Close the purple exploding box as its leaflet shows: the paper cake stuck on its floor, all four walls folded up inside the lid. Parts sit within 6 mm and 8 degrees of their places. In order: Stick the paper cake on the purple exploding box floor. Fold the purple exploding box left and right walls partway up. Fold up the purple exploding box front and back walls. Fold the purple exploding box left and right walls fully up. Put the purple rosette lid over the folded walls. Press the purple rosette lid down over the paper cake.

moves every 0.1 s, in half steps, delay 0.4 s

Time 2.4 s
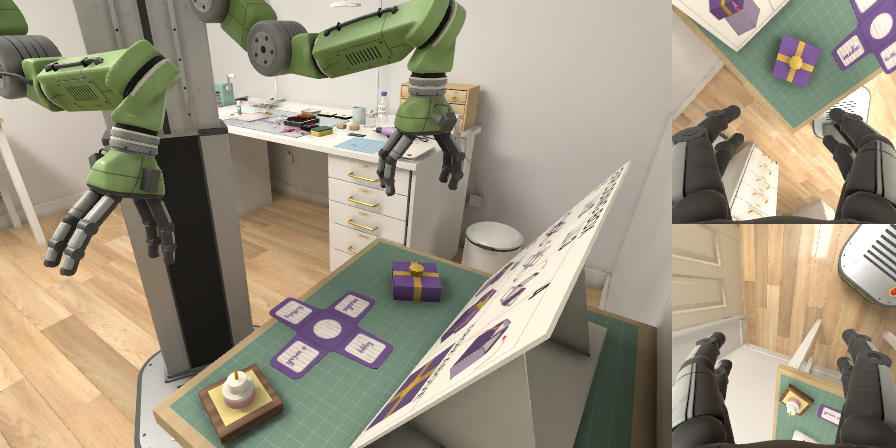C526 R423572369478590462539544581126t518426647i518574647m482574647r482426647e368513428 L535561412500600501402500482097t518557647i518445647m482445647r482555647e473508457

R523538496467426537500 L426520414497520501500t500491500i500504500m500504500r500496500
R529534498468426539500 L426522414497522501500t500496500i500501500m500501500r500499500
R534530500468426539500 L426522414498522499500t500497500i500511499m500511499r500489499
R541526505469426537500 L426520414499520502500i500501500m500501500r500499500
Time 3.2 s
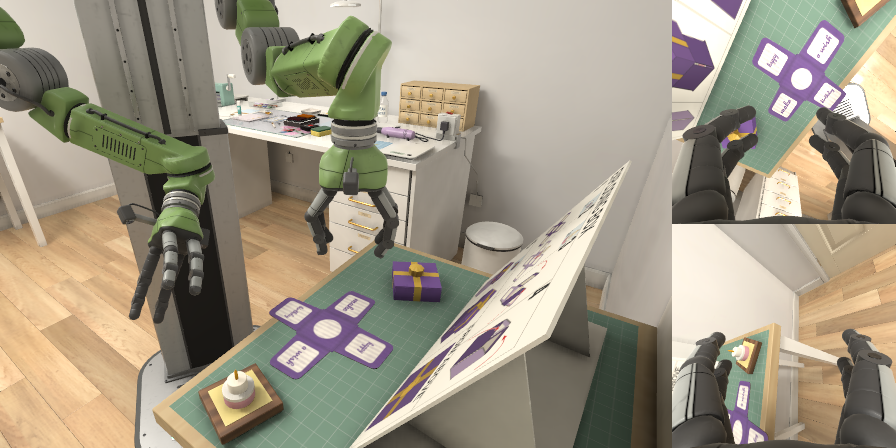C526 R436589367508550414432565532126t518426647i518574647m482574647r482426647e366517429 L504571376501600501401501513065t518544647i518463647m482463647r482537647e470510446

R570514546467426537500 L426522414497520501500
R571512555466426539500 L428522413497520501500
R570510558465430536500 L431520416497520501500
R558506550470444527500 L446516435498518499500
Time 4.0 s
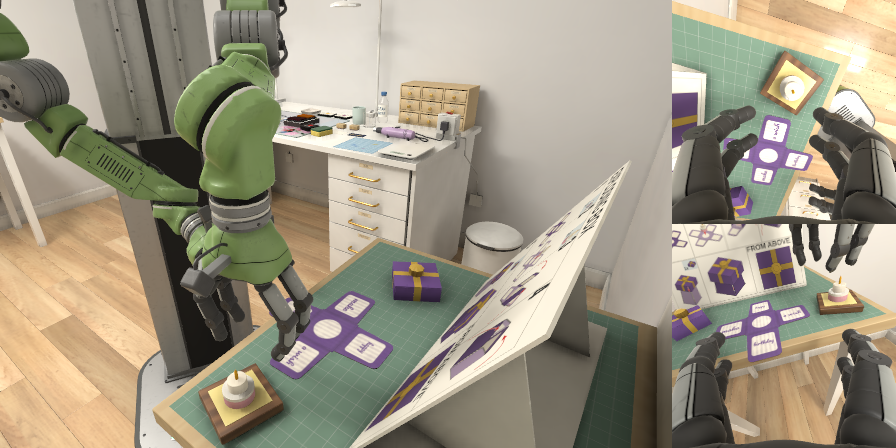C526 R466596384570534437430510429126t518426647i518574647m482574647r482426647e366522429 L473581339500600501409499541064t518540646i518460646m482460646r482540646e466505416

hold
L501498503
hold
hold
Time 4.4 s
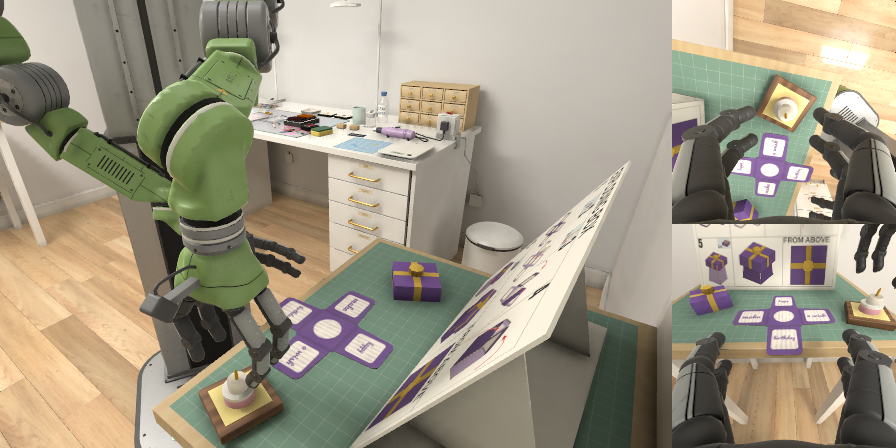C526 R470596388576534444441499419126t518426647i518574647m482574647r482426647e366523429 L470583334500600500411500546064t518540646i518460646m482460646r482540646e464502409

R499498502 L499498502
L499496504
hold
L499498504
hold
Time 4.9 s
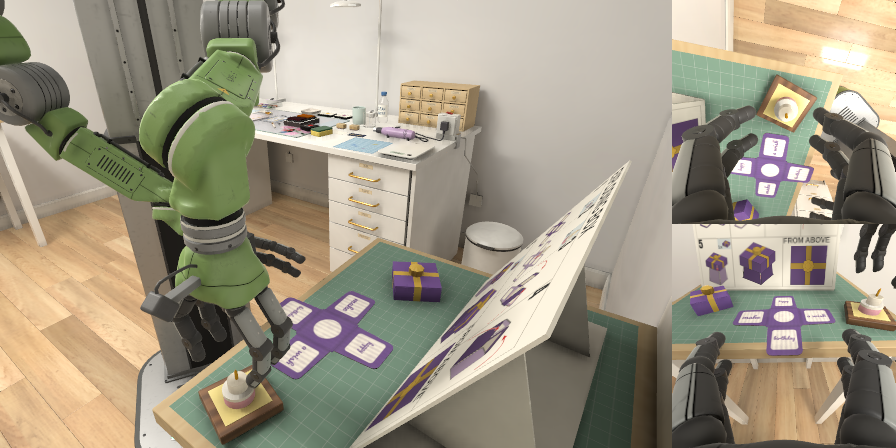C526 R470596388576534444441499419126t518426647i518574647m482574647r482426647e365523429 L470583334500600500411500546064t518540646i518460646m482460646r482540646e464502409

hold
L497520503t500497500i500503500m500503500r500497500
L494540504t500492500i500508500m500508500r500492500
L494554504t500488500i500512500m500512500r500488500
L497554501t500488500i500512500m500512500r500488500
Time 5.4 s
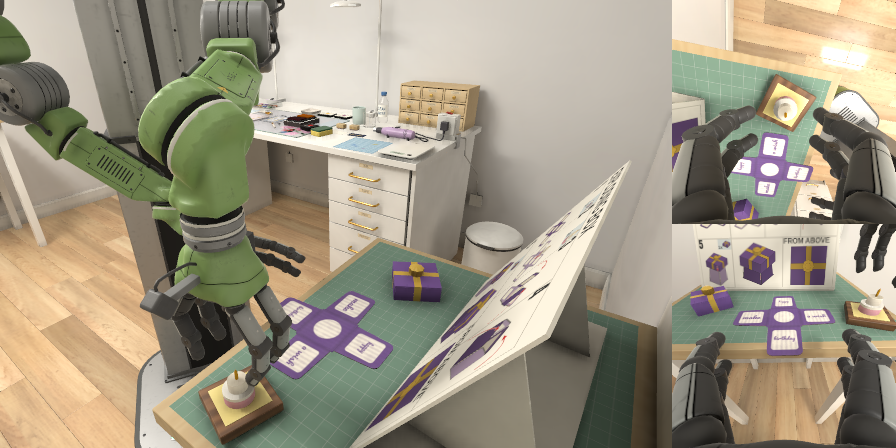C526 R470596388576534444441500419126t518426647i518574647m482574647r482426647e365523429 L470582335500600500411500546064t518540646i518460646m482460646r482540646e464502410

L499546502t500488500i500512500m500512500r500488500
L501528503t500488500i500512500m500512500r500488500
L501512503t500495500i500505500m500505500r500495500
Lt500496498i500507498m500507498r500493498
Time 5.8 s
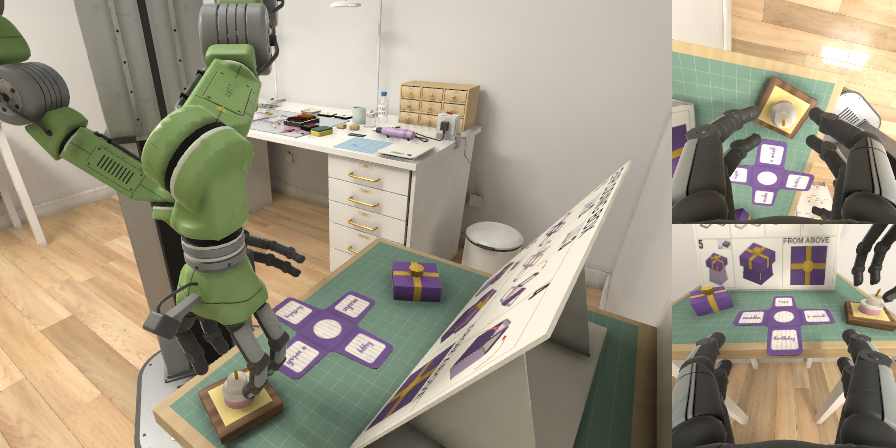C526 R470596388576534444441500419126t518426647i518574647m482574647r482426647e365523429 L469590335500600500411500546051t518533647i518466647m482466647r482534647e464503408

Lt500498500i500502500m500502500r500498500
Lt500499500i500501500m500501500r500499500
Lt500497500i500505499m500505499r500496499
L499498502t500495498i500508497m500508497r500492497
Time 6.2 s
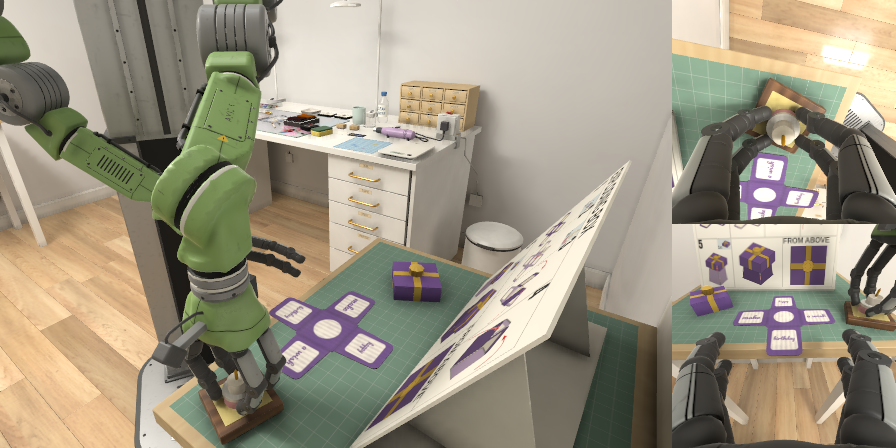C526 R470596388576534444441500419126t518426647i518574647m482574647r482426647e365523429 L469597335500600500411500546024t518519647i518479647m482479647r482521647e464503406

Lt500497499i500504499m500504499r500496499
Lt500497499i500504499m500503499r500496499
Lt500497499i500504499m500504499r500495499
Lt500496499i500506498m500506498r500494498
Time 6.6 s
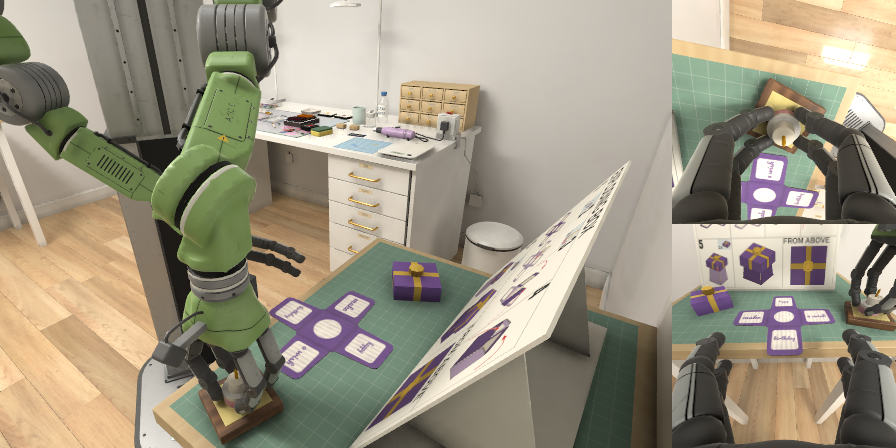C526 R470596388576534444441500419126t518426647i518574647m482574647r482426647e365523429 L469597335500600500411500546021t518518646i518481646m482481646r482518646e464503406

Lr500494498
Li500506498r500494498
L499494502i500506498m500506498r500493498
L499474502t500496498
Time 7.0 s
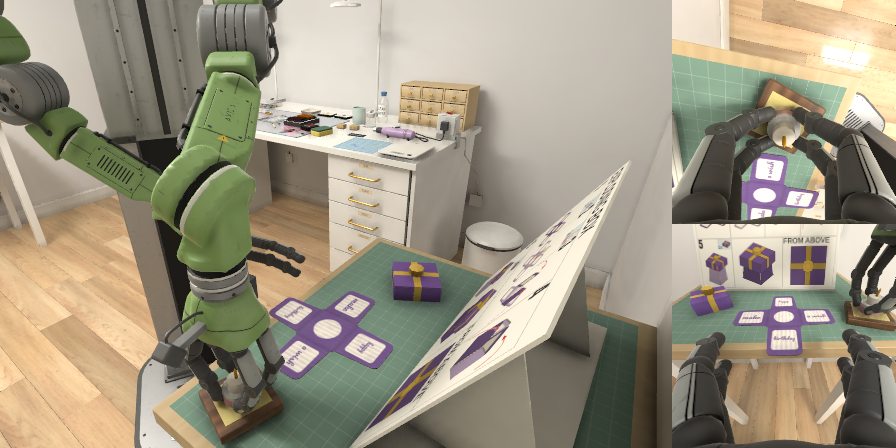C526 R470596388576534444441500419126t518426647i518574647m482574647r482426647e365523429 L469597335500600500411500546017t519516646i518483646m482483645r482517646e464503406

L502452507500494500500i500507498
L514442526500464500500t499495498i500508497m500507497r500492497e504514546
L528446551500434500500i500509497m500509497r500491497e508522565
Re498504499 L540460569500418500500t499495498
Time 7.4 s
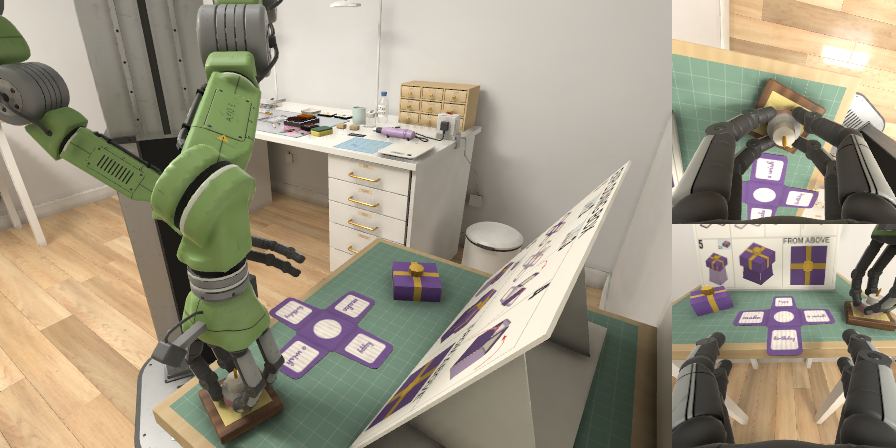C526 R470596388576534444441500419126t518426647i518574647m482574647r482426647e365523429 L469596335500600500411500546016t519516646i518484645m482484645r482516645e464503406

L549476579500412500500
L557492581502412501500
L562500579502412501500
L564508573502414501500
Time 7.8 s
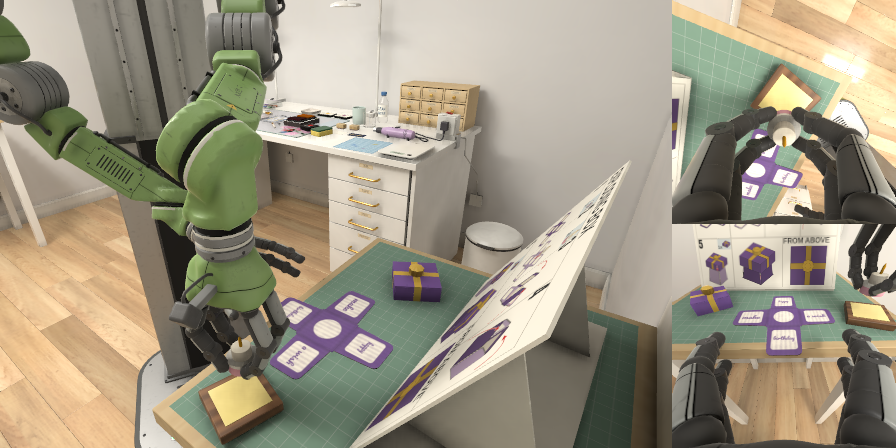C526 R470596388576534444441499419126t518426647i518574647m482574647r482426647e366523429 L471586340500600500403500523015t519515645i518484645m482484645r482516645e465506415

L564512567503418499500
L554512555503434499500
L539510538501452498500
L520506520501474498500
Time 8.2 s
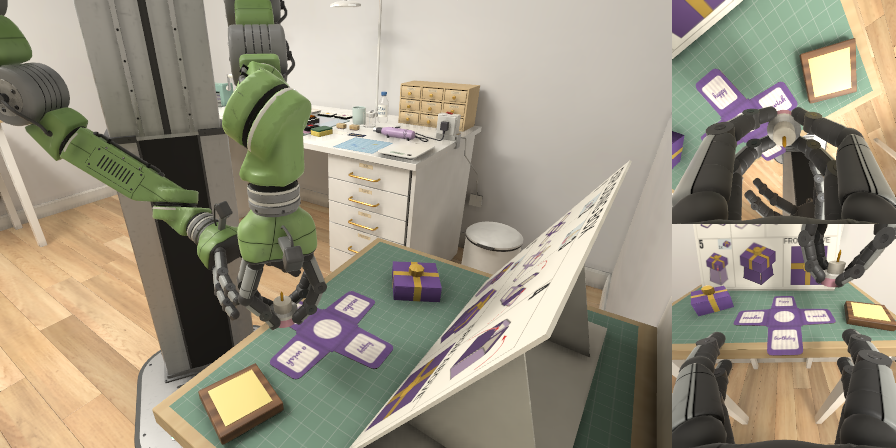C526 R470596388576534444441499419126t518426647i518574647m482574647r482426647e365524429 L483583356500600499408499461015t519515645i518484645m482485645r482516645e467510431

L508500507
L501498503
L499498502500500500500
hold
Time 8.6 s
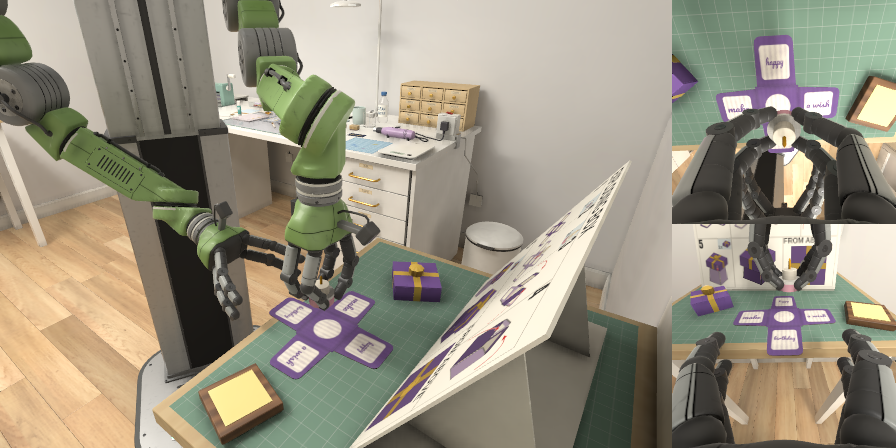C526 R470596388576534444441499419126t518426647i518574647m482574647r482426647e365524429 L495586368500600500438500422015t519515645i518484645m482485645r482516645e469511440

hold
L497518501
L497540503
L497554503
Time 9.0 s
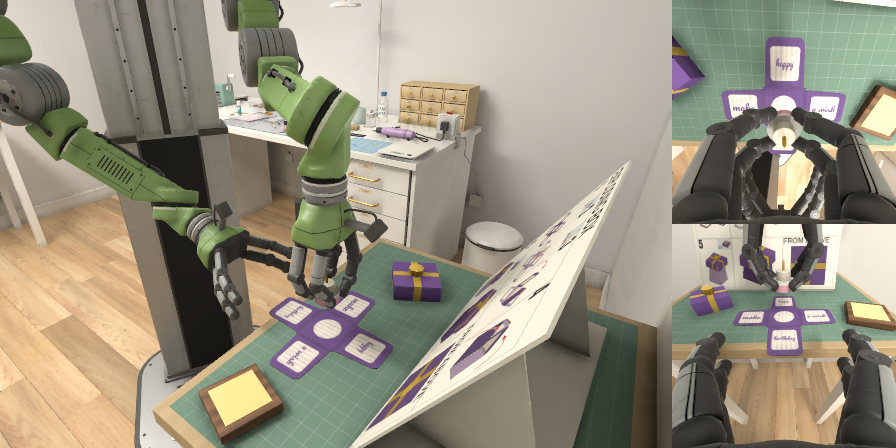C526 R470596388576534444441500419126t518426647i518574647m482574647r482426647e365524429 L496586368500600500441500419015t519515645i518484645m482485645r482516645e469511440

L497554501
L497542503
L499526504
L499512502
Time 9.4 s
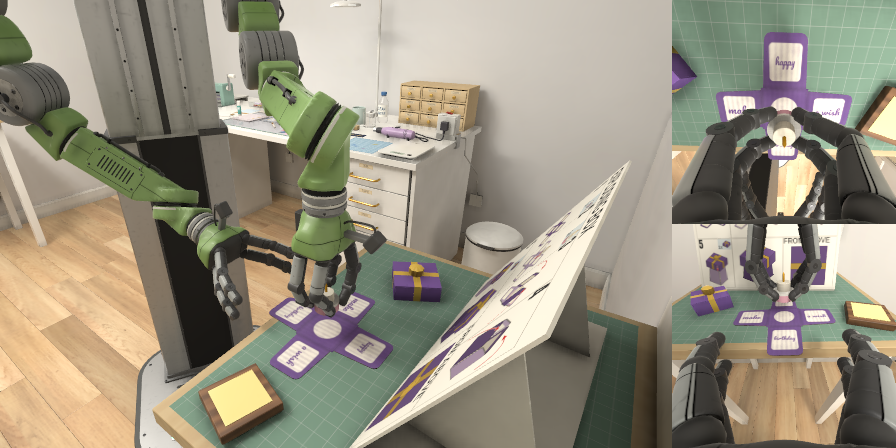C526 R470596388576534444441499419126t518426647i518574647m482574647r482426647e365524429 L496591369500600500441500419015t519515645i518484645m482485645r482516645e470512439

L497504501
L497502501
hold
hold
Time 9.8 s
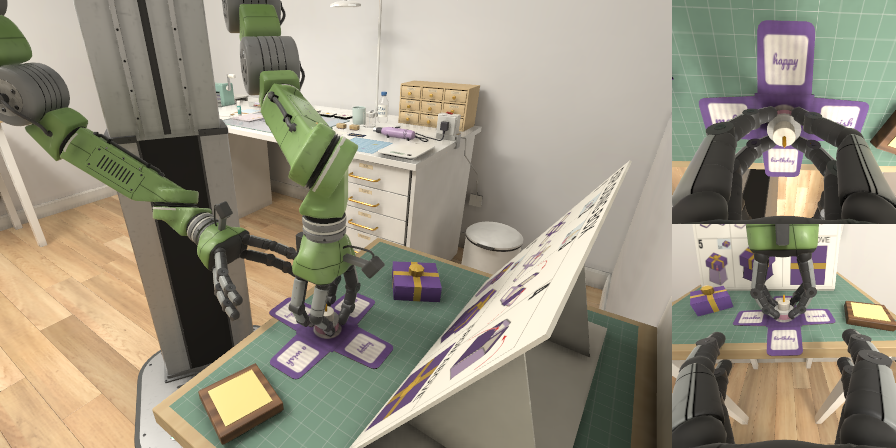C526 R470596388576534444441499419126t518426647i518574647m482574647r482426647e365524429 L495600369500600500441500419015t519515645i518484645m482485645r482516645e470514438

L499500502
hold
L499500502
L499500502r500491496
L499502502
hold
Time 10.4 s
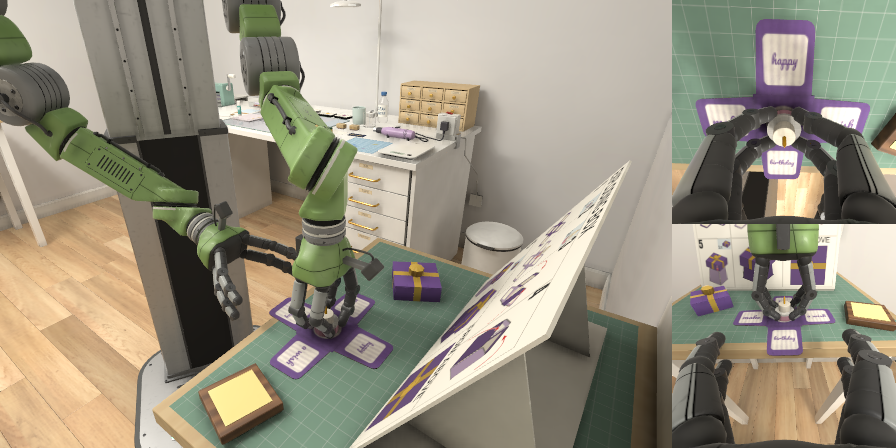C526 R470596388576534444441499419126t518426647i518574647m482574647r482426647e365524429 L495600369500600500441500419015t519515645i518484645m482485645r482516645e470514438

L499504502
hold
L499506502
hold
hold
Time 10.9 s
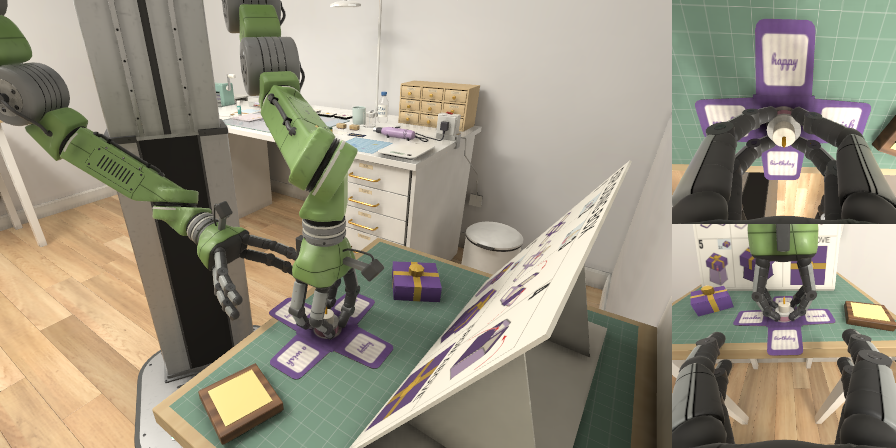C526 R470596388576534444441499419126t518426647i518574647m482574647r482426647e365524429 L495601369500600500441500419015t519515645i518484645m482484645r482515645e470514438

L499498502
L499486502
L499468502
L499452502
L497444501
L499446502
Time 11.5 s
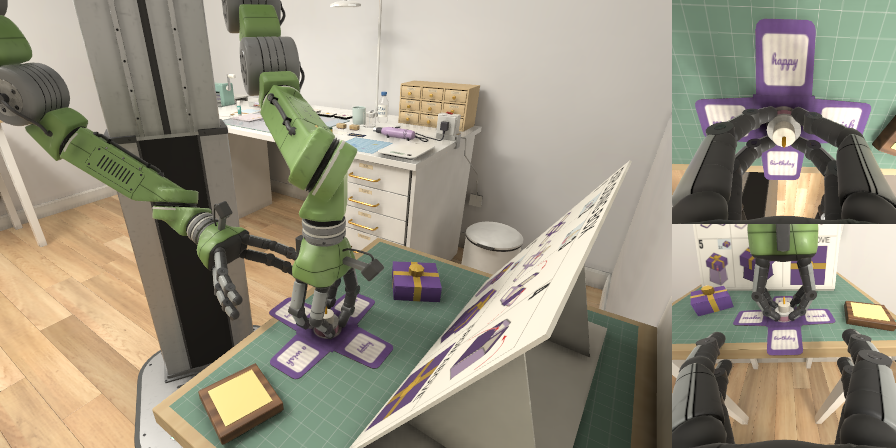C526 R470596388576534444441499419126t518426647i518574647m482574647r482426647e365524429 L495600369500600500441500419015t519515645i518484645m482484645r482515645e470514438

L500454500
L500466500
L500482500
hold
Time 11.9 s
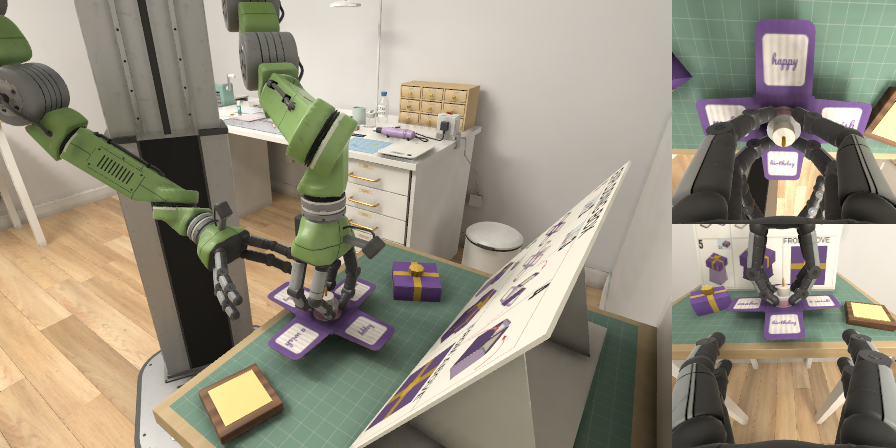C526 R470596388576534444441499419126t518426647i518574647m482574647r482426647e365524429 L495591369500600500441500419015t519515645i518484645m482484645r482515645e469512440

hold
hold
R520500486
R542504467501500498500 L497500503500502500500
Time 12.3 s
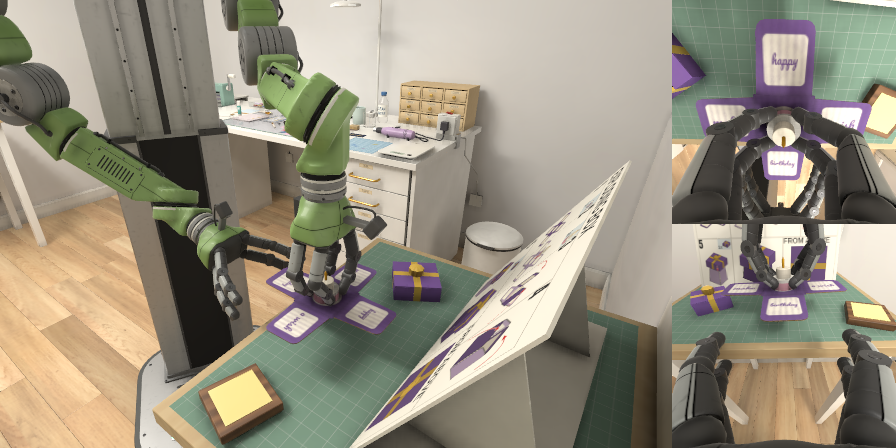C526 R470596388576534444441499419126t518426647i518574647m482574647r482426647e365524429 L496585369500600500441500419015t519515645i518484645m482484645r482515645e469510440

R560506454 L497502501
R566506450 L499504502
R559502456 L499504502
R545500466 L499508502
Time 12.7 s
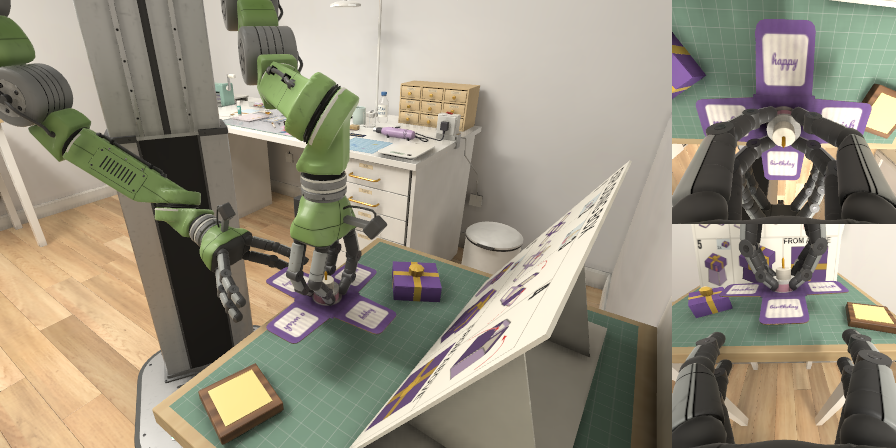C526 R473596386576534444441500419126t518426647i518574647m482574647r482426647e367524429 L495585369500600500441500419015t519515645i518484645m482484645r482515645e469510440

R524500481 L497512501
R512498492 L497514503
R503500497 L497516503
R503498499 L497518501
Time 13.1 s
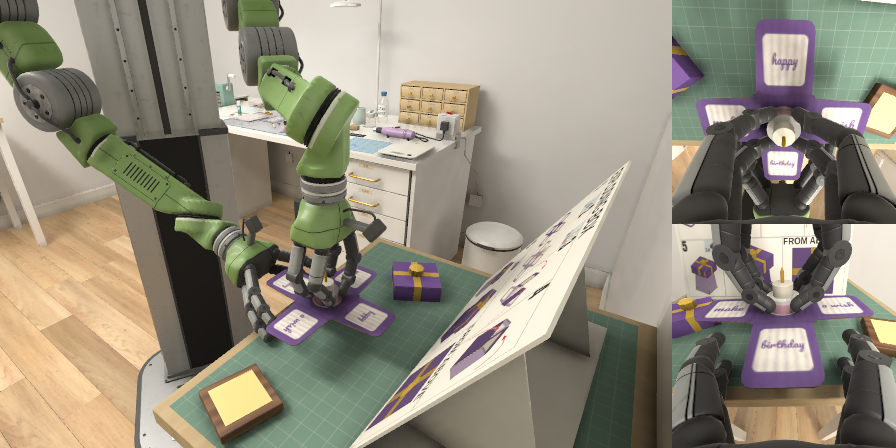C526 R486597376576534444441500419126t518426647i518574647m482574647r482426647e381526425 L495586369500600500440500420015t519515645i518484645m482484645r482515645e469510440

L499518502
L499518502
L499518502
R497496501 L497518501i501509496m501508497
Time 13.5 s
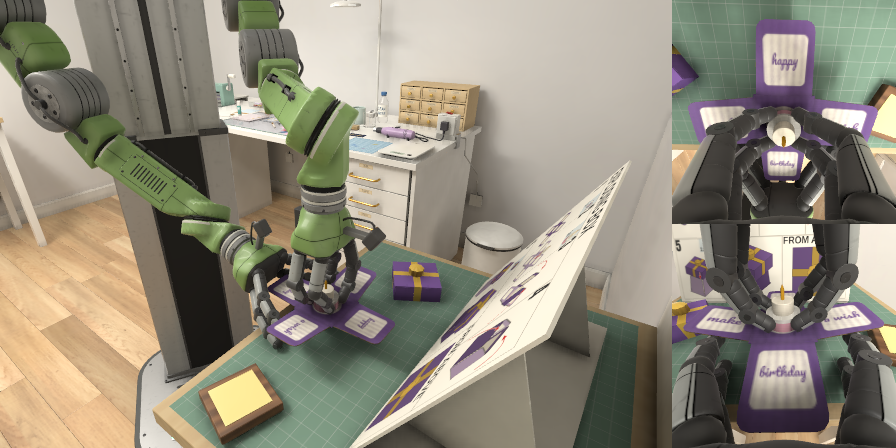C526 R489598374576534444441500419126t518426647i518574647m482574647r482426647e385525424 L495589369500600500440500420015t519515645i518484645m482484645r482515645e469511440

L497518501
R495498502 L497518501e500512500
R494500504 L497518501
L499516502
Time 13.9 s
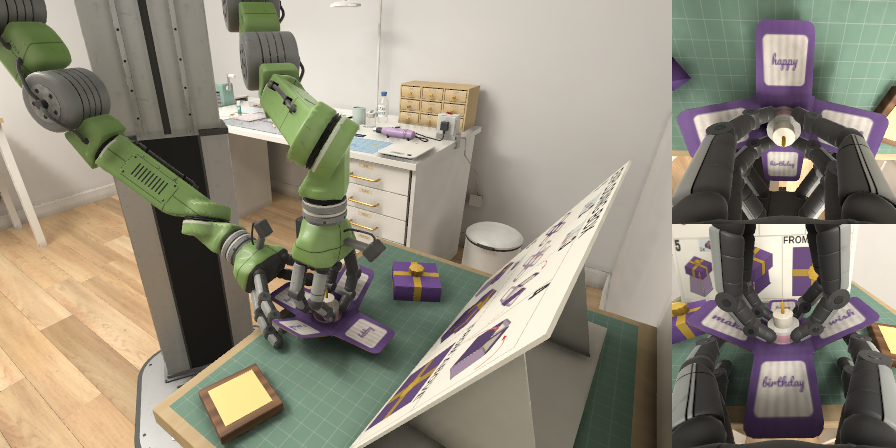C526 R489598374576534444441500419126t518426647i518574647m482574647r482426647e385525424 L496593369500600500440500420015t519515645i518484645m482484645r482515645e470512439

R497498503 L499516502
R497498503 L499514502
R497498503 L497510501
R496498505 L498506499
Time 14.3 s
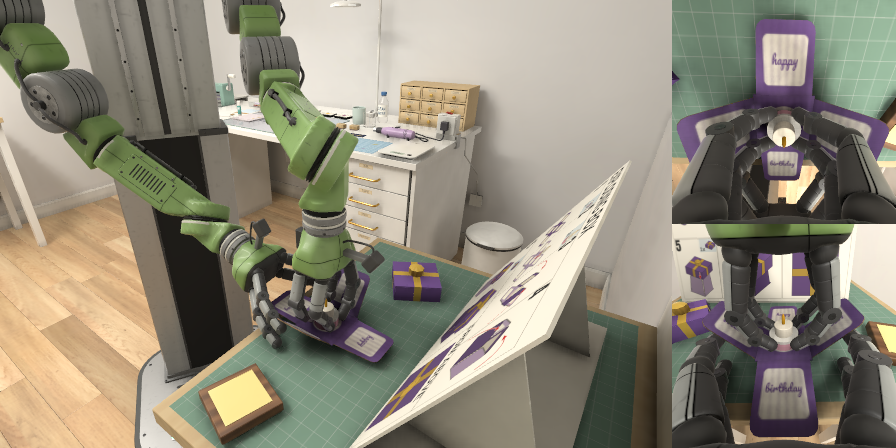C526 R488598374576534444441500419126t518426647i518574647m482574647r482426647e384526424 L495597369500600500440500420015t519515645i518485645m482484645r482515645e470514439

R488498508 L497504501
R482498513 L499504502
R477500517
R477500517 L499504504
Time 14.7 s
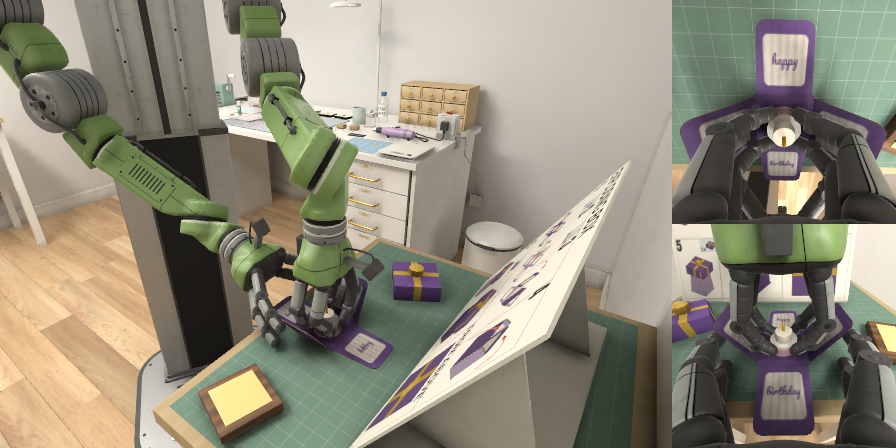C526 R488597374576534444441500419126t518426647i518574647m482574647r482426647e384526424 L495600369500600500440500420015t519515645i518485645m482484645r482515645e470514438

R485498511
hold
hold
hold
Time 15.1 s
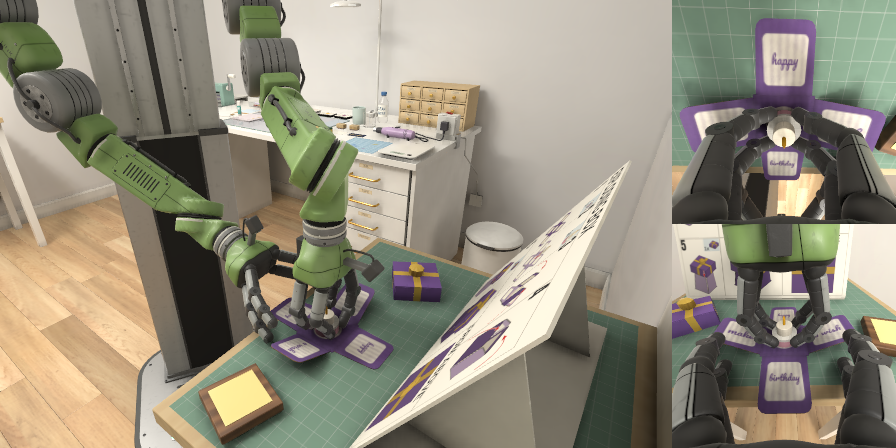C526 R484597377576534444441500419126t518426647i518574647m482574647r482426647e381526425 L495601369500600500440500420015t519515645i518485645m482484645r482515645e470515438

Rt500506500i500494500m500495500r500505500 L497502503
R497500501t500511500i500489500m500489500r500511500 L497500503
Rt500512500i500488500m500489500r500511500 L499496504
Rt500509500i500489500m500489500r500511500 L499490504
Rt500507500i500489500m500489500r500511500 L499476502
Rt500505500i500489500m500489500r500511500 L498462499
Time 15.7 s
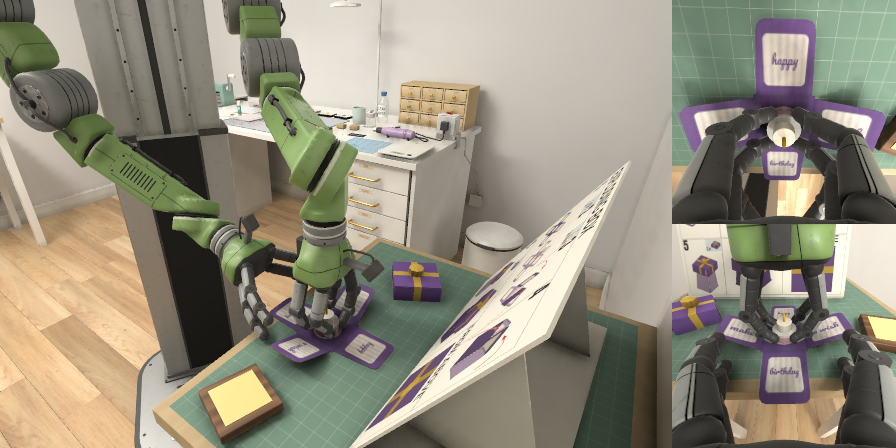C526 R483597378576534444441500419126t518427647i518573647m482573647r482427647e379526426 L495601369500600500440500420015t519515645i518485645m482484645r482515645e470515438

Rt500505500i500496500m500491500r500509500 L497448501
R499498502t500506500i500496500m500496500r500504500 L499440504
R504498500t500507500i500497500m500497500r500503500 L499436502500506500500
R508498497t500502500i500489500m500491500r500509500 L500440500500518500500
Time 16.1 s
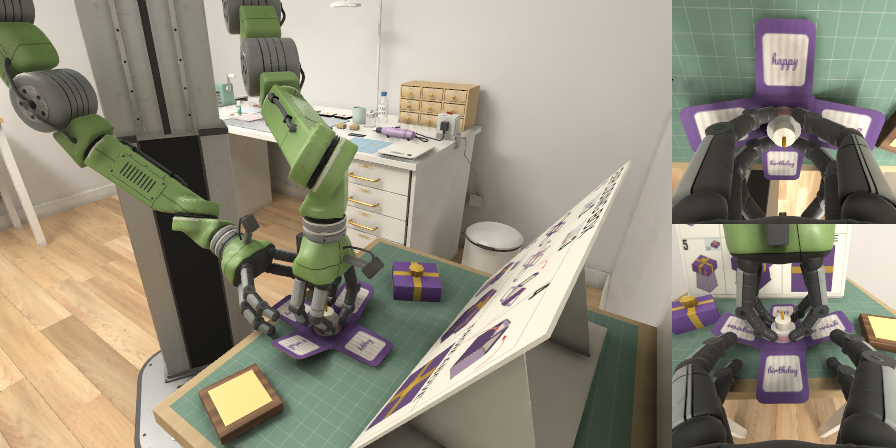C526 R483597378576534444441500419101t518441647i518558647m482558647r482442647e379526426 L495599369500600500440500420015t519515645i518485645m482484645r482515645e470514439

R507500494t500498500i500499500m500499500r500501500 L498452499500546500500
R507500494t500502500i500500499 L499466502502576501500
Ri500503500 L499480502502596501500
L499490502500602500500
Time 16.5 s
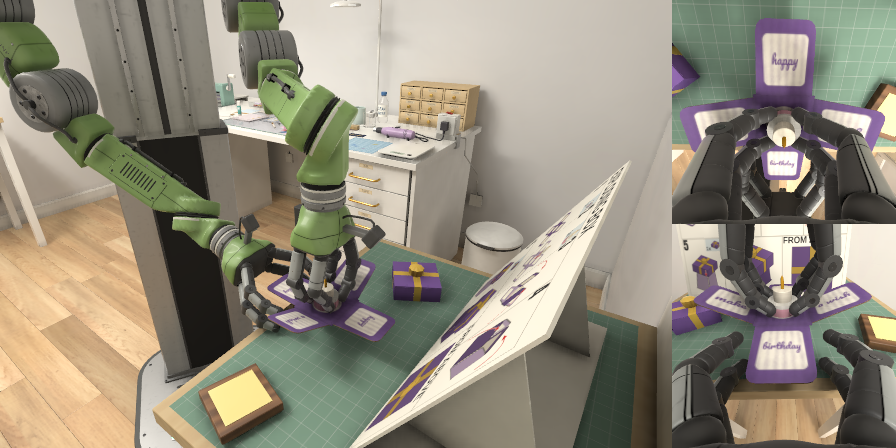C526 R483597378576534444441500419087t518448647i518551647m482550647r482450647e379526426 L495587369500600500439500421015t519515645i518485645m482484645r482515645e469511441

L499496502500606500500e500514500
Re505494498 L499496502500604500500
L499500502500598500500
R500498500 L500502500500586500500
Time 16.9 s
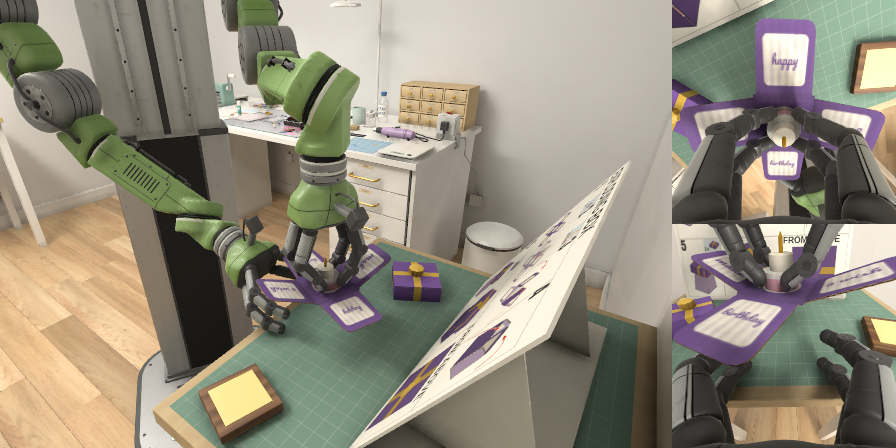C526 R485597377576534444441500419083t518450647i518548647m482549647r482451647e381526425 L495579369500600500409500459015t519515645i518485645m482484645r482515645e469510441

L499506502500560500500
R503498499 L497504501500532500500
L497502501500514500500
hold
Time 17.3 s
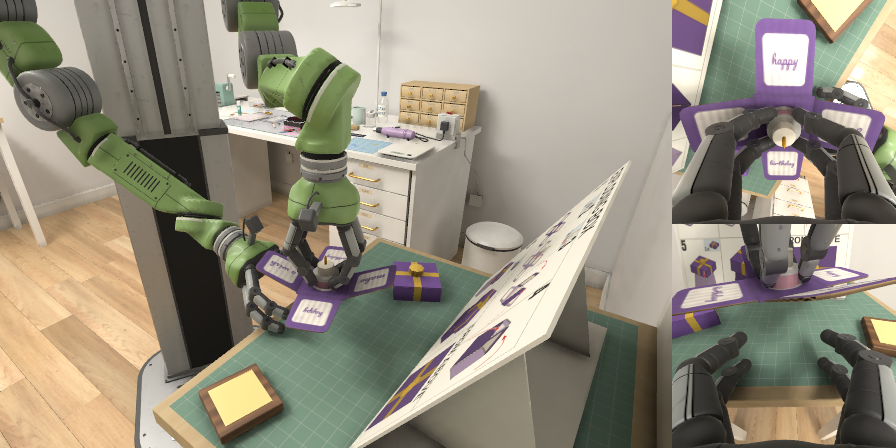C526 R485597377576534444441500419082t518451647i518549647m482549647r482451647e381525425 L496578369500600500405500532015t519515645i518485645m482484645r482515645e469512441

L499500502
L499500502498500499500
hold
hold
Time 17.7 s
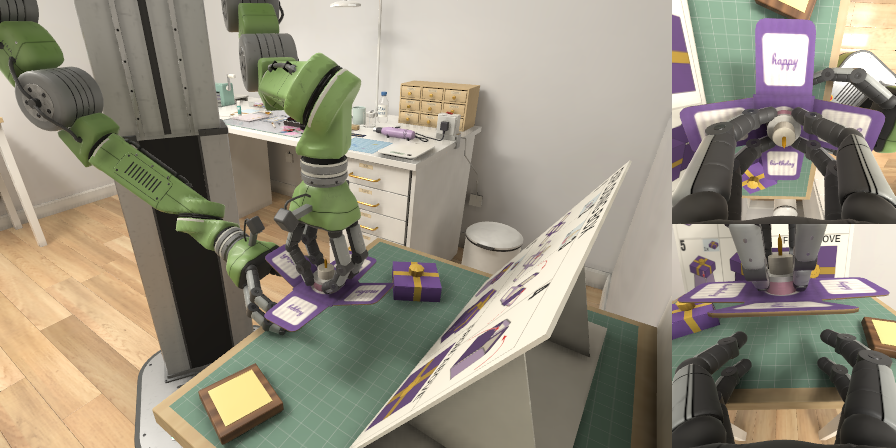C526 R486597376576534444441500419082t518451647i518549647m482549647r482451647e382525425 L496580369500600500419500559015t519515645i518485645m482484645r482515645e469513441

hold
hold
R497498501
hold
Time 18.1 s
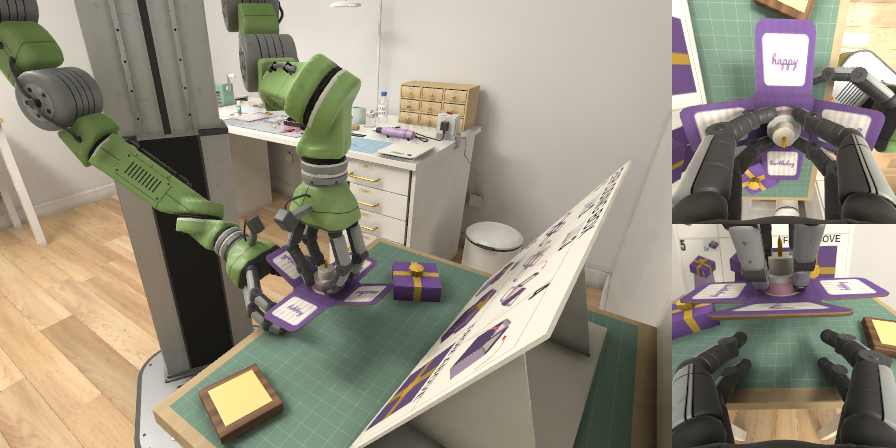C526 R485597376576534444441500419082t518451647i518549647m482549647r482451647e382525425 L496580369500600500420500560015t519515645i518485645m482484645r482515645e469513442

R497498503
hold
R497498501
hold
R500498500 L497506501i501508497m501508497r501492497
R503498497 L497518501e501510498
R506498496 L497526501e501514496
R507500494 L499530502
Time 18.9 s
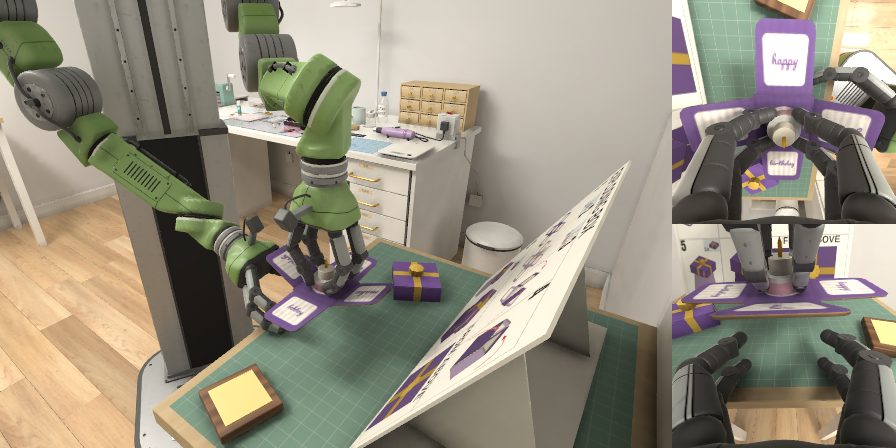C526 R485597376576534444441500419082t518451647i518549647m482549647r482451647e381525425 L496580369500600500420500560015t519515645i518485645m482484645r482515645e469513442

R508500495 L499530502
R508498495 L500530500
R508498495 L497532501
R508498495 L497534503
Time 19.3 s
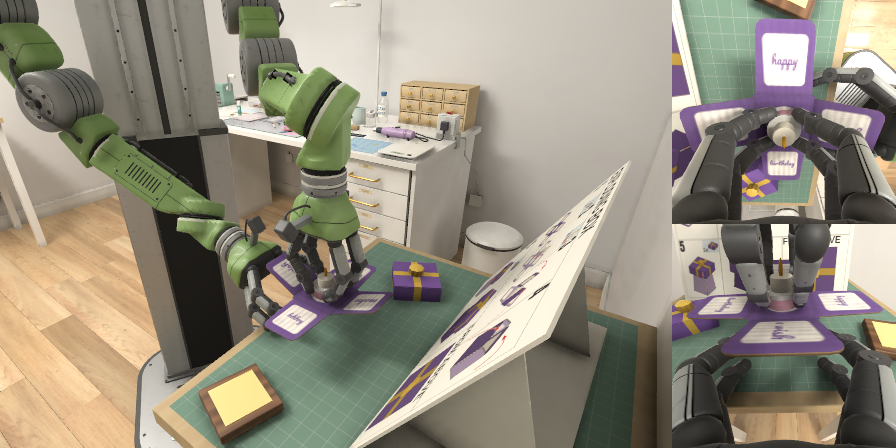C526 R486597375576534444441500419082t518451647i518549647m482549647r482451647e382526425 L496584369500600500420500560015t519515645i518485645m482484645r482515645e469515441

R511494493 L497534503i501510496m501510497r501493498
R511492493 L496536505
R508494495 L498534506
Rt501501499i500498499 L497526501
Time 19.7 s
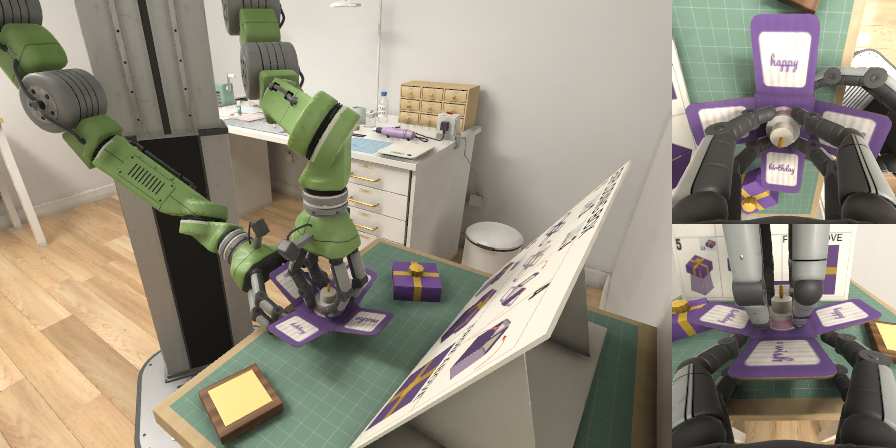C526 R488598374576534445441500419082t518451647i518549647m482549647r482451647e384526424 L496591369500600500420500559015t519514644i518483645m482483645r482514644e469516441

L499520502
R497500501i500498499 L497512501i501509497m501509497r501492498
Ri500498500 L497506501
L497504501
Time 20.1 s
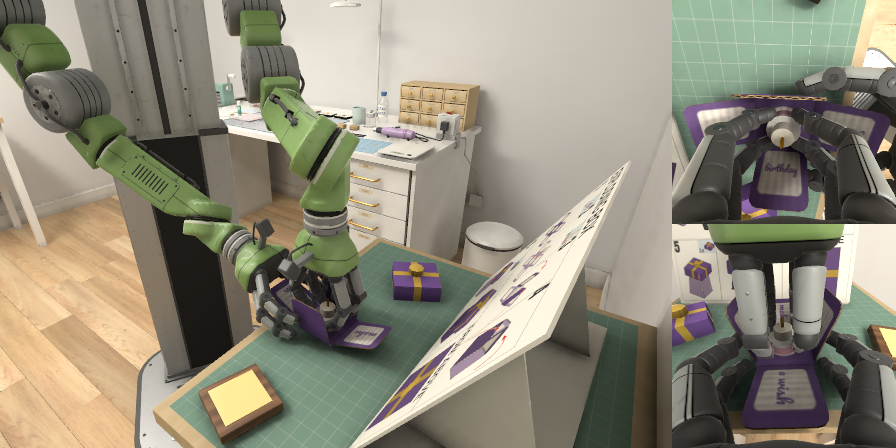C526 R490597373576534444441500419084t518451647i518550647m482549647r482451647e386526424 L496598369500600500420500560015t519515645i518484645m482484645r482515645e470518440

Li501509497m501508497r501491497
Rt499500501 L499504502
L499504502
Ri500499501 L499506502i501508498m501507498r501491497
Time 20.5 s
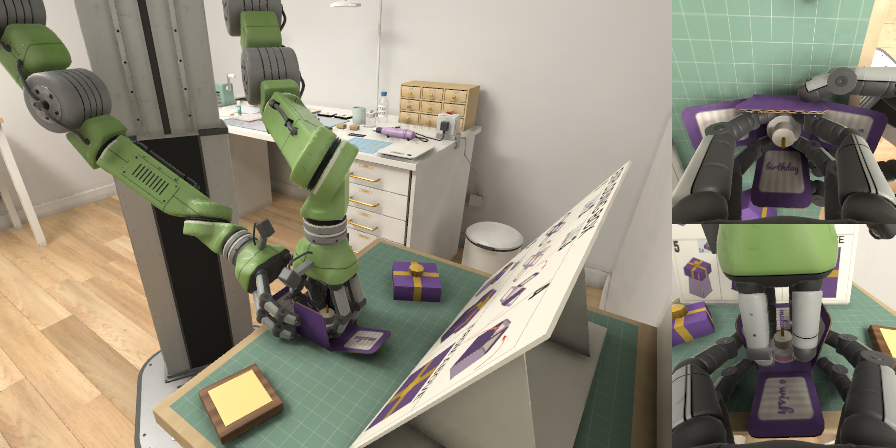C526 R490597373576534444441500419082t519451646i518549646m482549647r482451647e386526423 L496600369500600500420500559015t519515645i518484645m482485645r482516645e470518439

Rt500501500
hold
hold
L499502502
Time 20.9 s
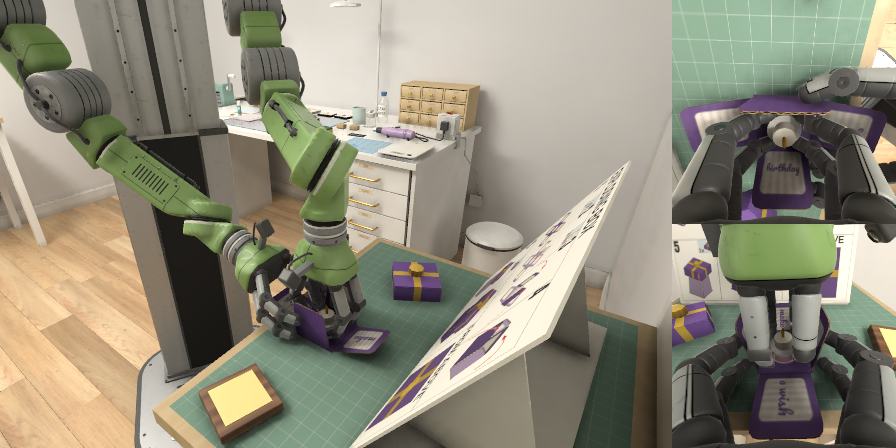C526 R490597373576534444441500419082t518450647i518549646m482549647r482451647e386526423 L496601369500600499420500560015t519516645i518485645m482485645r482516645e470518439

L499500502
L499500502
Rt500501500i500499500
hold
hold
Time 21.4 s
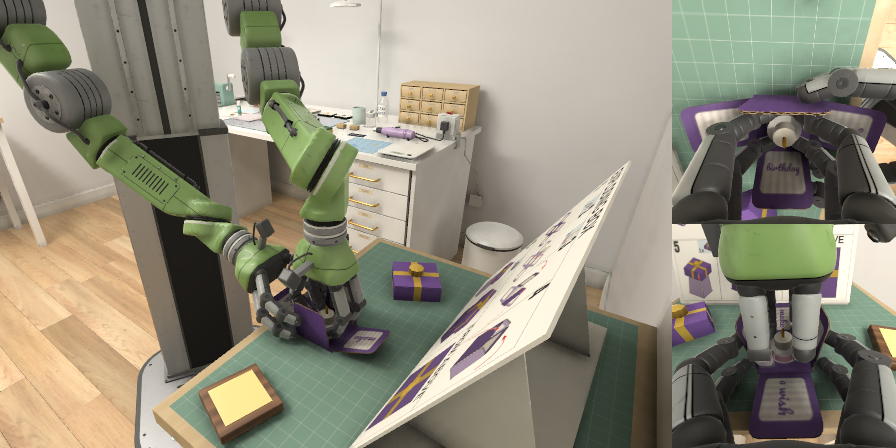C526 R490597373576534444441500419082t518451647i518549647m482549647r482451647e386526423 L496601369500600499420500559015t519516645i518485645m482485645r482516645e470518439

Lt500497499i501504499m501504499r501495499
L497498501t500501500i500501500m500501500r500499500
Li500499500m500499500r500501500
L499500502t500502500i500498500m500498500r500502500
L499500502t500502500i500498500m500498500r500502500
Lt500503500i500497500m500497500r500503500
Ri500499499 Lt500510500i500489500m500490500r500510500
Lt500515501i500481501m500483501r500515501
Ri500500499 Lt500516501i500482501m500483501r500516501
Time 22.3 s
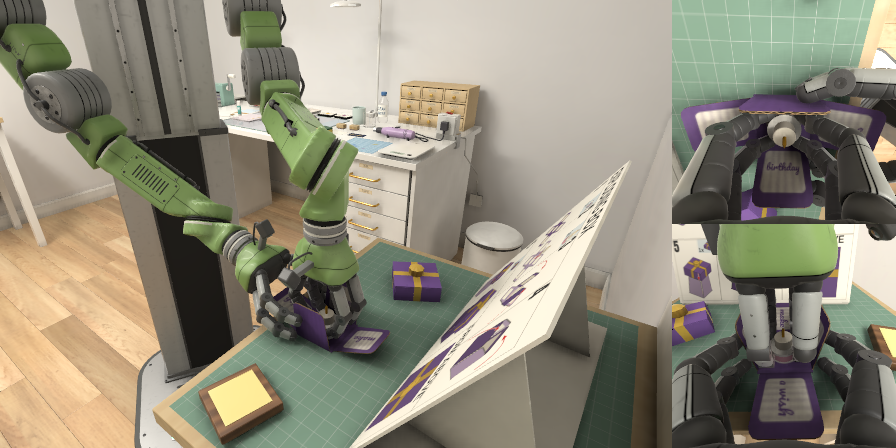C526 R490597373576534444441500419082t518451647i518549647m482549647r482451647e386526423 L496601369500600500420500560018t519517645i518483645m482483645r482518646e470518439

Li500489501m500488501
Lr500508500
Li500498500r500504500
Ri500500501 Lt499502500i500498500
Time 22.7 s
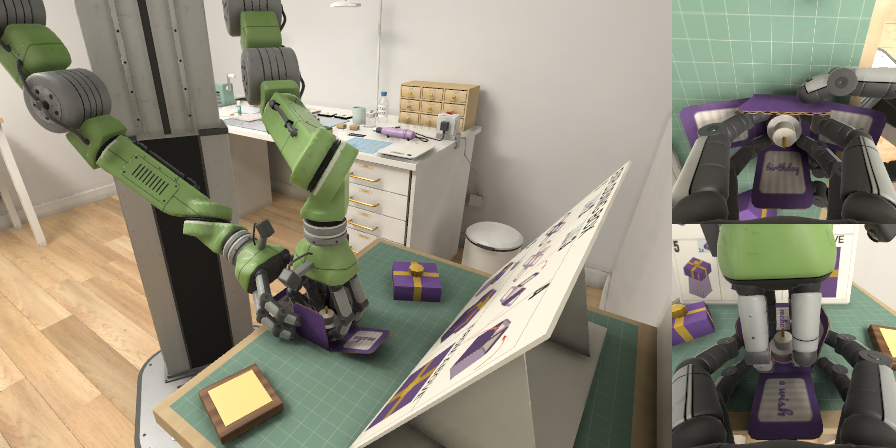C526 R490597373576534444441500419081t518451647i518548646m482549647r482451647e386526423 L496601369500600500420500560037t519527646i518474646m482475645r482526646e470518439

Li500498500
Ri500499501 Li500498500r500502500
L497498501i500498500
L497486501i500497500
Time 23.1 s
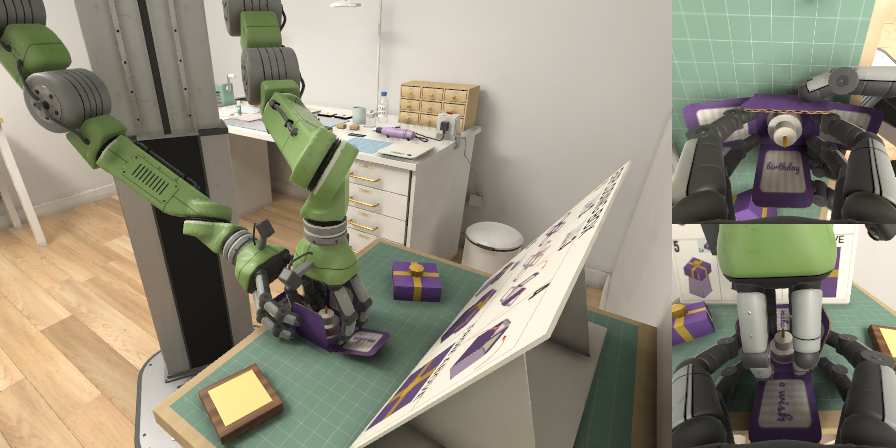C526 R490597373576534444441500419082t518451647i518549646m482549647r482451647e386526423 L496600369500600500420500560057t519537646i518464647m482464646r482537646e470518439

L499466502i500499500r500502500
L500442500r500500501
L499426502i500501500r500499500
L497426501502492501500r500499500
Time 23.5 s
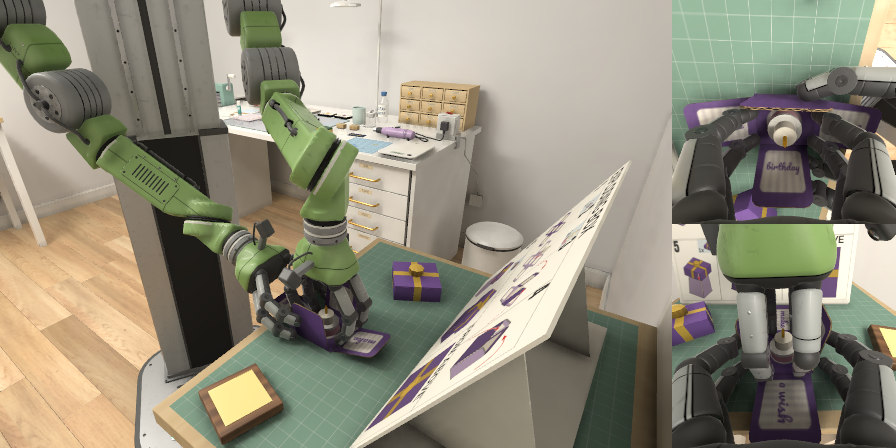C526 R490597373576534444441500419083t518451647i518549647m482549647r482451647e386526423 L496600369500600500420500560059t518538646i518463646m482463646r482537646e470518439

Rt501501500i500498500 L500442500502476501500t501500500
L501464496502450501500
L504482495500424500500
L507492494500406500500
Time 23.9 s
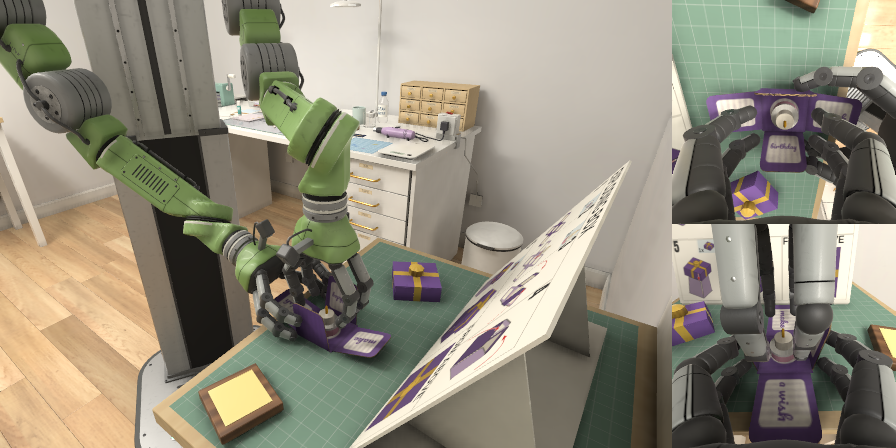C526 R490597373576534444441500419082t518451647i518549647m482549647r482451647e386526423 L496590369500600499420500560061t518538646i518462646m482463646r482538647e469516441

L507498494500400500500
Rt499501500 L505498493500400500500
L504502495500400500500
Rt499500500 L504504495500410500500
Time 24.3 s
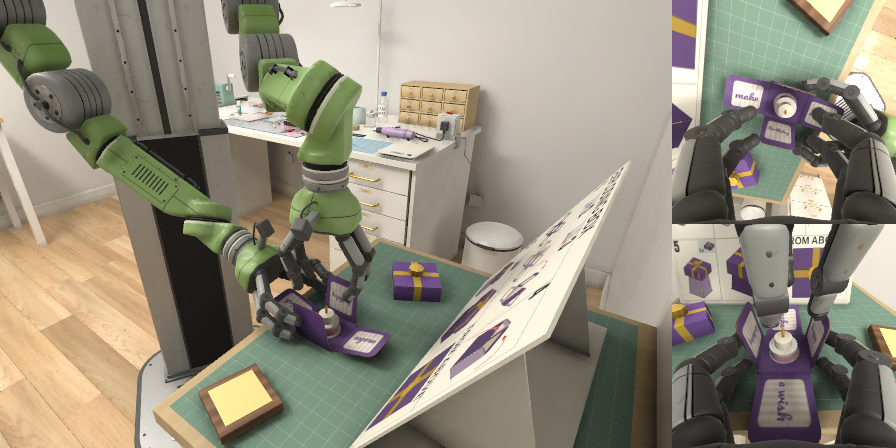C526 R490597373576534444441500419082t519451647i518549647m482549647r482451647e386526423 L496581368500600500404500529060t519538646i518462646m482463646r482538647e469512441

L503508497500424500500
Ri500499500 L503508499500450500500
L500504500500476500500
hold
